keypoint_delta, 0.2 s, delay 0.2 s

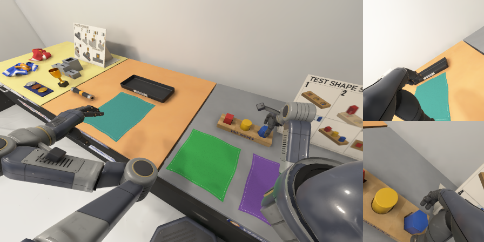R 414 516 423, 1 100 -1, 47 1 88, 65, tips 15 6 125, 24 86 126, 6 86 126, -10 41 59, -22 41 54. L -320 389 319, 12 89 44, -23 45 -86, 96, tips 15 12 123, 21 -106 124, 4 -106 125, -13 -107 122, -28 -104 102. Base. Camera 589, 0 74 67, 100 0 0

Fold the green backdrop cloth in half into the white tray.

R459447505508500489491500512t500497500i500504500m500505500r500500505l500499504 L479505502457494530534495491 B500500500
